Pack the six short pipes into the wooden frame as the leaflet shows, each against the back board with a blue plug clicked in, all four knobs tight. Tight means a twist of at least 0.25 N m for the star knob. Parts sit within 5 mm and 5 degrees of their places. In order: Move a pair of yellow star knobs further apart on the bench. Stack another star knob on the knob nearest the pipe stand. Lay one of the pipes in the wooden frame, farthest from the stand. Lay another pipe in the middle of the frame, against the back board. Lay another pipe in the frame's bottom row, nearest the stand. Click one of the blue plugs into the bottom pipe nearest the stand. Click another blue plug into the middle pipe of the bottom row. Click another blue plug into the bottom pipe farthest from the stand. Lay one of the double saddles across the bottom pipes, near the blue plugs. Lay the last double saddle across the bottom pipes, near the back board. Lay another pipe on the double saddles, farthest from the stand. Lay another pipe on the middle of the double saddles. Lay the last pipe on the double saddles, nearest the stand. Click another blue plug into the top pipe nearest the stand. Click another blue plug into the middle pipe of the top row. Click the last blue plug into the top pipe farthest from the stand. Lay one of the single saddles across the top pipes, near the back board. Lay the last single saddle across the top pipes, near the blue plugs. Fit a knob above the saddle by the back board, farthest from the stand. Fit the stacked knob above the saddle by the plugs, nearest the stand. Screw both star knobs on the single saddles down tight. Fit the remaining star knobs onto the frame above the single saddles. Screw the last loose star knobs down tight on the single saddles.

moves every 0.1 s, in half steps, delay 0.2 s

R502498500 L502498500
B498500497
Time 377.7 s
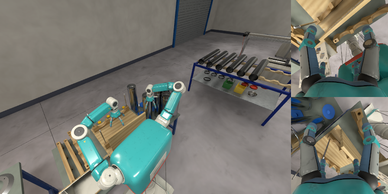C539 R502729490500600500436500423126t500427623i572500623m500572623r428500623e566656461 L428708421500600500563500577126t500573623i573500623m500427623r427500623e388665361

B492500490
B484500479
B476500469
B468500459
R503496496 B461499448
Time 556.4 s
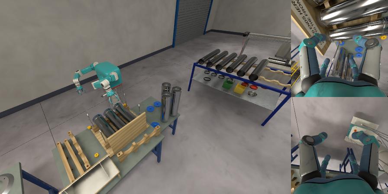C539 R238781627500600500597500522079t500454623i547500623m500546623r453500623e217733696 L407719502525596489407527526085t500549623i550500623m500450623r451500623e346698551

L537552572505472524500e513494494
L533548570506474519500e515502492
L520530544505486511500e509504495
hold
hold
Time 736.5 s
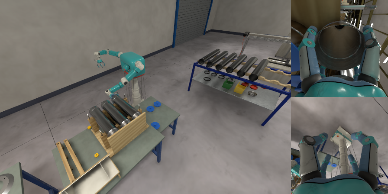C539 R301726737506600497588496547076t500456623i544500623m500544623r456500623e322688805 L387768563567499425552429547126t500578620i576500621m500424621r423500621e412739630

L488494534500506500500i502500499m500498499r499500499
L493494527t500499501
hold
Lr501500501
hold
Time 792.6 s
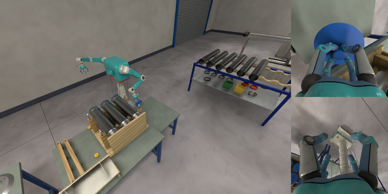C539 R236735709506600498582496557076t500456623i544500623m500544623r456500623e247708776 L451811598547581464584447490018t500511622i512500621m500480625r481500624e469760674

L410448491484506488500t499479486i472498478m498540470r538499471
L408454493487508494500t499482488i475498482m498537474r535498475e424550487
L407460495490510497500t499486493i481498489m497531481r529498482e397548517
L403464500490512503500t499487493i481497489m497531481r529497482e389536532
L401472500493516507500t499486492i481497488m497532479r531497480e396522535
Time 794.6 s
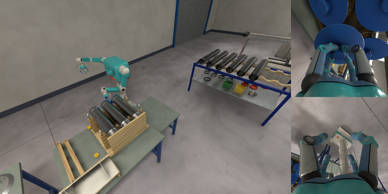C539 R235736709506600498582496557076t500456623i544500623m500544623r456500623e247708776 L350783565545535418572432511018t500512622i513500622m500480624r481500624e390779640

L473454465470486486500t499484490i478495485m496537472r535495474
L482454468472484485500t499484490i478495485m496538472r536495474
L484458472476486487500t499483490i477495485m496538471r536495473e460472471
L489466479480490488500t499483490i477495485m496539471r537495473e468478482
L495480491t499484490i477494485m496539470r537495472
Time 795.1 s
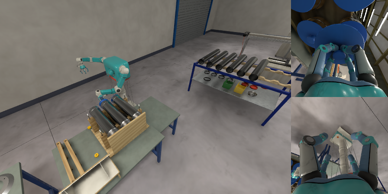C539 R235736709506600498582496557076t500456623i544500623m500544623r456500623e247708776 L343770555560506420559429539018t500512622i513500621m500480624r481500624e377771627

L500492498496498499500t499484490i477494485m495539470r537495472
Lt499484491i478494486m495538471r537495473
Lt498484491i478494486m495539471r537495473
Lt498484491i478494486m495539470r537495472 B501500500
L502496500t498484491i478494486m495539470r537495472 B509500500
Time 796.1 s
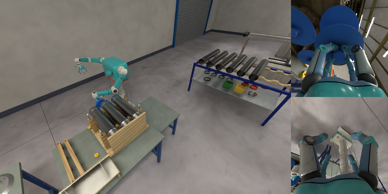C539 R224735698506600498582496557076t500456623i544500623m500544623r456500623e236708765 L331768543562500422555429544018t500512622i513500622m500480624r481500624e364769615

Lt498486492i480493488m495538471r536494473 B550500502
Lt498486492i481493488m495538471r535494473 B541500502
Lt498487493i481492489m494537472r535494474 B527500502
Lt498487493i481492489m494537472r535494474 B512501501
Lt498487493i481492489m494537472r535494474
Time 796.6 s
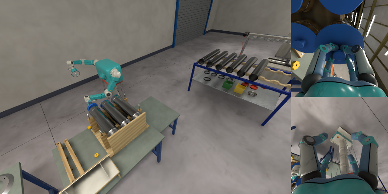C539 R207736682506600498582496557076t500456623i544500623m500544623r456500623e219708749 L315768528563500422555429544018t500512623i513500622m500480624r481500624e348769600

Lt498487493i482492489m494537472r535493474
Lt498487493i482492489m494537471r535493474
Lt498487493i482492489m494537471r535493474
Lt498487493i482492489m494537471r535493474
Lt498487493i482492489m494538471r535493473
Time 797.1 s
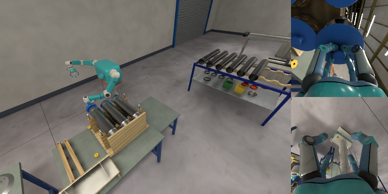C539 R206736681506600498582496557076t500456623i544500623m500544623r456500623e218708748 L314768527563500422555429544018t500512623i513500622m500480624r481500624e347769599

Lt498487493i481491489m494538471r536493473
Lt498487493i481491489m494538470r536493473
Lt498487493i481491489m494538470r536493472
L504496500t498487493i482491489m494538470r536493472 B500500500
L515496490495500495500t498487493i482491489m494538470r536493472
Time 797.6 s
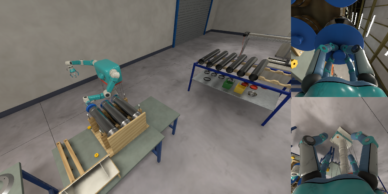C539 R206736681506600498582496557076t500456623i544500623m500544623r456500623e218708748 L315768527563500422555429545018t500512623i513500622m500480624r481500624e347769599

L526496479489498489500t498487493i482491489m494538470r536493472
L531496474487498490500t498488493i482491489m494538469r536493472
L531496474489498489500t498488493i482491489m494538469r536493472
L524496479493500493500t498487494i482491490m494539470r536493472
L516496486496500499500t498486493i481491489m494539469r537493471
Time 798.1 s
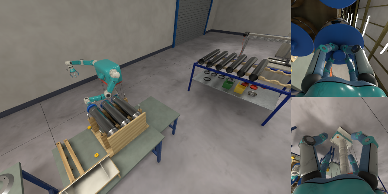C539 R207736681506600498582496557076t500456623i544500623m500544623r456500623e218708748 L321767522563488423549429551019t500513623i513500622m500481624r481500624e352771595

L509500493t498486492i480491488m494540467r538493469
L504504498t498486492i481490488m494540468r538493470
L502506502t498487493i482491489m494539469r537492471
L502504502t498487493i482491489m494539469r537492471
L504500498505500505500t498487493i482491490m494538470r536492472
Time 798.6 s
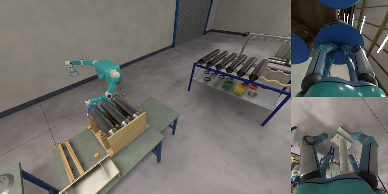C539 R207736681506600498582496557076t500456623i544500623m500544623r456500623e218708748 L323768519563486424548430553018t500513623i513500622m500481624r481500624e353771594

L507494495511500509500t498487493i482491490m494538470r536492472
L507490495511500511500t498487493i482491490m494538470r536492472
L509490493511500511500t498487493i482491490m494538470r536492472
L509492491t498487493i482491490m494538470r536492472
L513494490t498488493i482491489m494538470r536492472
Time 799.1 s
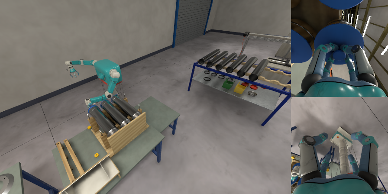C539 R207736681506600498582496557076t500456623i544500623m500544623r456500623e218708748 L324768518564496423553430547018t500513623i513500622m500481624r481500624e354771595

L514496486t498487493i482491489m494538470r536492472
L518496482t498487493i482491489m494538470r536492472
L520494481t498487493i481491489m494539469r537492471
L525496477t498486492i480491488m494540467r538493469
L525496477t500477483i469500476m500539472r537500473
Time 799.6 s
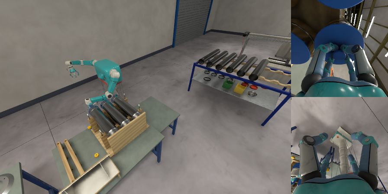C539 R206736682506600498582496557076t500456623i544500623m500544623r456500623e218708748 L327767516563499423554429545018t500512622i513500621m500480624r482500623e355772594

hold
L525496477
L525496477
R505492495t500496500i504500500m500504500r496500500 Lt500482489i476500484m500532481r530500481
R506476497t500495500i505500500m500505500r494500500e500482502 L520496483t500494497i491500496m500512496r512500496
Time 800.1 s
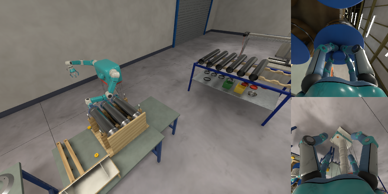C539 R206736682506600498582496557076t500456623i544500623m500544623r456500623e218708748 L327767516563499422555429545018t500511621i513500621m500480623r482500623e356772594

R506460497i505500500r495500500e500464502 L513496490498498500500t500501500i501500500m500500501r499500500e503500496
R504454498e498458500 L507496495t500502500i502500500m500499500r498500500
R502456500e500462500 L502496500500500500500t500503500i503500500m500498500r498500500e500504496
R502470500e500474500 L499496504t500504500i504500500m500496500r497500500e498500500
L495496507t500516500i514500501m500489499r489500499e495498505
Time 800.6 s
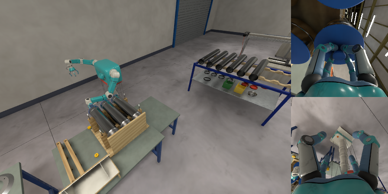C539 R206728681506600498582496557085t500451623i549500623m500549623r451500623e218700748 L327767516563499422555429545022t500514622i515500621m500478624r479500624e356772594

L486496516t500523501i525500501m500480499r482500500
L479498525t500520501i521500501m500485499
L477498527i513500501m500491500r490500500
L477498527m500498500
L485500528498510500500t500502500
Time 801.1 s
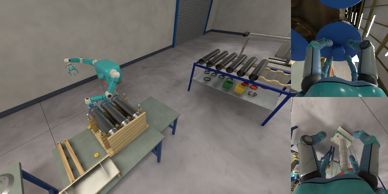C539 R207726681506600498582496557085t500451623i549500623m500549623r451500623e218699748 L323767520563499422555430545062t500537623i537500623m500461623r463500624e353771596

L489506524498522502500
L475514507496530502500
L452518490493534505500
L439522479493536507500
L434522474495538507500
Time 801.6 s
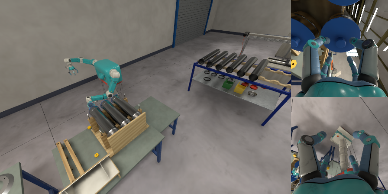C539 R207726681506600498582496557085t500451623i549500623m500549623r451500623e218699748 L316770524548498412563431536066t500540623i539500623m500460623r460500623e356774600

L434522470495538507500
L433522466497538506500
L433520464497538508500
L433518464497538508500
L435518464499538506500
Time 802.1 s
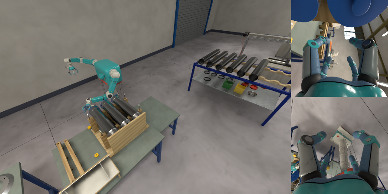C539 R207726681506600498582496557085t500451623i549500623m500549623r451500623e218699748 L295777514511496401578438512066t500540623i539500623m500460623r460500623e355772594

L437518463501538506500
L437514465503538506500
L439510465505538505500
L441508467504538503500
L444504469504538501500
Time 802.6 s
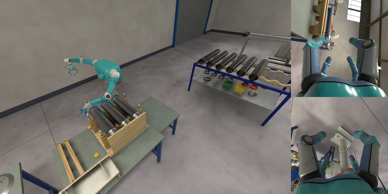C539 R207726681506600498582496557085t500451623i549500623m500549623r451500623e218699748 L278782505479496402581443486066t500540623i539500623m500460623r460500623e353766584

L448500470506538501500
L450496470510536499500
L454492473512536497500
L457488477511536495500
L461482479511534493500
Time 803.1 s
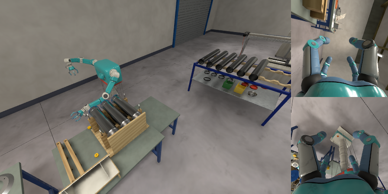C539 R207726681506600498582496557085t500451623i549500623m500549623r451500623e218699748 L262783496447502415571446455066t500540623i539500623m500460623r460500623e350757573

L465476480513532490500
L472474485515530488500
L477472491513526488500
L480468498511522491500
Re500500500 L486476502509518491500e509454459
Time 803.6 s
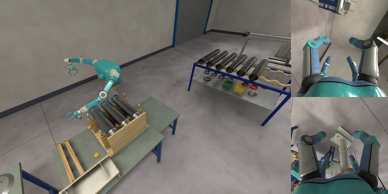C539 R207726681506600498582496557085t500451623i549500623m500549623r451500623e218699748 L251778490424518438547448428066t500540623i539500623m500460623r460500623e347746565

L494482503507512491500e518456451
L502494498509510489500
L498480498509510491500
L497482506511512491500
L501476506511512489500
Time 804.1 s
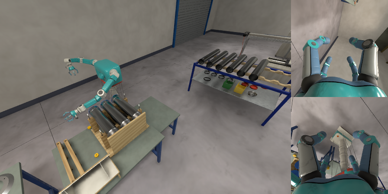C539 R207726681506600498582496557085t500451623i549500623m500549623r451500623e218699748 L249774490419529449533451420066t500540623i539500623m500460623r460500623e349734556

L505476505512512484500
L507472507512512482500
L514466514514512480500
L521462520517512478500
L531454524519510473500
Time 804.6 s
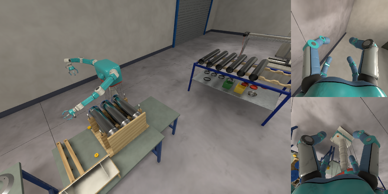C539 R207726681506600498582496557085t500451623i549500623m500549623r451500623e218699748 L249768492419542461519456412066t500540623i539500623m500460623r460500623e349714549

L540450533520508469500
L548448544522504467500
L555446554522502467500
L562444559520500467500e513386527
L564446563518498468500e520400528
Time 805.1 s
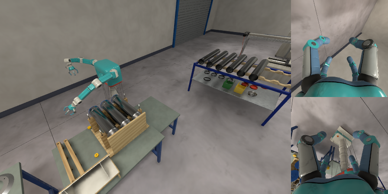C539 R207726681506600498582496557085t500451623i549500623m500549623r451500623e218699748 L259755501431568477504471404066t500540623i539500623m500460623r460500623e350681550

L569448566516494468500e526410529
L569450570516494468500e530420529
L567450570514492470500e535430526
L567452570513492472500e539442521
L567456570513492472500e543452519
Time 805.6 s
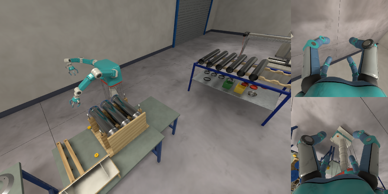C539 R207726681506600498582496557085t500451623i549500623m500549623r451500623e218698748 L280740521456589488505489401066t500540623i539500623m500460623r460500623e358656558

L567456570513492472500e546460516
L567456570511490472500e550468512
L569458570509490475500e553476505
L569458570507490475500e553484502
L569458568507490475500e550492498
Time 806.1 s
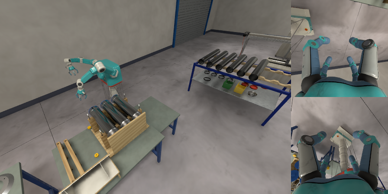C539 R207726681506600498582496557085t500451623i549500623m500549623r451500623e218698748 L297730538478597495513498401066t500540623i539500623m500460623r460500623e372645562

L562462561505492477500e546500494
L553468552503494479500e535506494
L534480534502496486500e519508494
hold
hold
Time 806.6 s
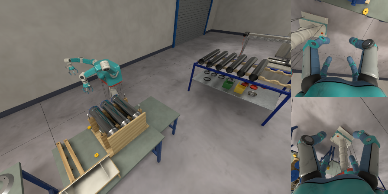C539 R207726681506600498582496557085t500451623i549500623m500549623r451500623e218699748 L314721554499600499522500402066t500540623i539500623m500460623r460500623e384645561

hold
L500496502
hold
R502496502 L500496502
L500496502
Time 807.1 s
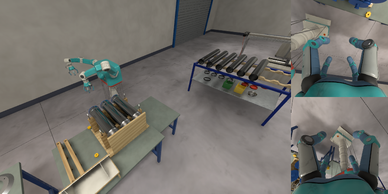C539 R207726681506600498582496557085t500451623i549500623m500549623r451500623e218699748 L315721555500600500522500402066t500540623i539500623m500460623r460500623e384645561

hold
hold
hold
R500490502e500502498 L502490502e505506489
R500476502e497496494 L502476502e511508474
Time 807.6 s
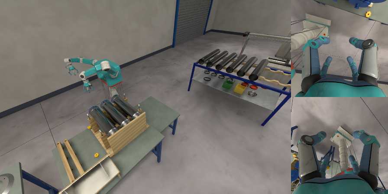C539 R207726681506600498582496557085t500451623i549500623m500549623r451500623e218698748 L315720555500600500522500402066t500540623i539500623m500460623r460500623e384645561

R502460500e497482492 L502460500e512504468
R502452500e497474492 L502452500e512504466
R502454502e497474492 L502452500e508506469
R502462502e499476494 L500460500e506510469
R500476502e500484498 L500476500e502520469
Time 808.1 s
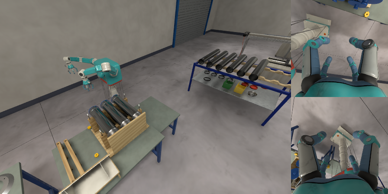C539 R207716681506600498582496557085t500451623i549500623m500549623r451500623e217694746 L315710556500600500522500402066t500540623i539500623m500460623r460500623e387646553

Le502522480
hold
hold
hold
hold
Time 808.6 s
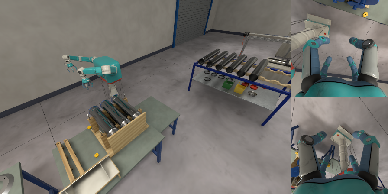C539 R207713681506600498582496557085t500451623i549500623m500549623r451500623e217692746 L315708555500600500522500402066t500540623i539500623m500460623r460500623e387650549

B502500502
B508500506
B516500514
B525501522
R500500496 L500500496 B533501528
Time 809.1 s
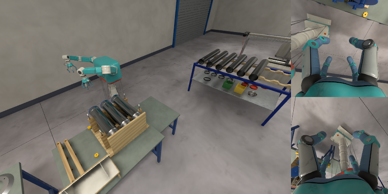C539 R205713679506600498581496558085t500451623i549500623m500549623r451500623e213692741 L314708554500600500523500403066t500540623i539500623m500460623r460500623e386650547

B541502532
B548503537
R498498496 L500498498 B554504539
R500498496 B559504541
B563505542
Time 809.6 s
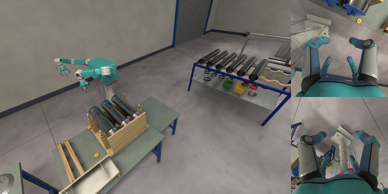C539 R190713644506600499573496568085t500451623i549500623m500549623r451500623e188692704 L315708535500600500535500406066t500540623i539500623m500460623r460500623e387650538

B566506543
L502498500 B568508542
B568508539
B567509535
B566510531
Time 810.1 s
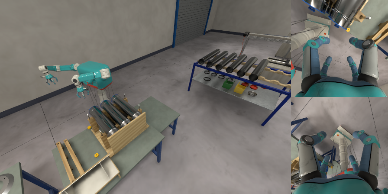C539 R175713585506600500556496583085t500451623i549500623m500549623r451500623e159692642 L321708505500600500555500416066t500540623i539500623m500460623r460500623e391650524

B565511528
B561512525
B556512521
B551513516
R501496508 L499496506 B545514510
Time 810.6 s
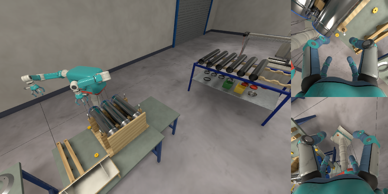C539 R171713524506600502538496592085t500451623i549500623m500549623r451500623e145692584 L330708476500600501571500430066t500540623i539500623m500460623r460500623e394650511

R501496506 B538514504
B529515498
B520516491
L503494508498500500500 B512516484
hold
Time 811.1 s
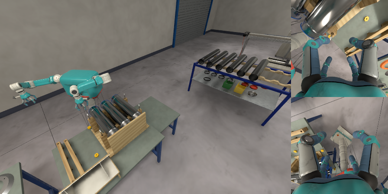C539 R173713496506600503529496596085t500451623i549500623m500549623r451500623e142692555 L336708464500600501577500436066t500540623i539500623m500460623r460500623e397650504

L499496504
hold
hold
hold
hold
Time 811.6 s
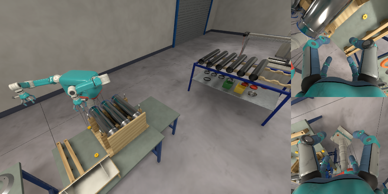C539 R171713500506600502533496594085t500451623i549500623m500549623r451500623e141692559 L332708462500600500575500434066t500540623i539500623m500460623r460500623e394650499

B500500500
B500500502
B501500507
B501500514
B501500522
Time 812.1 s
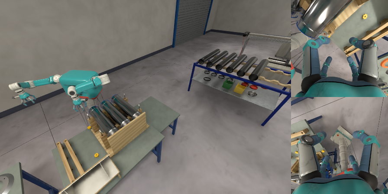C539 R171713500506600502533496594085t500451623i549500623m500549623r451500623e142692559 L333708462500600500575500434066t500540623i539500623m500460623r460500623e394650499

L502496504 B502501529
R502496502 B501502533
B501503536
B501504542
B501505546
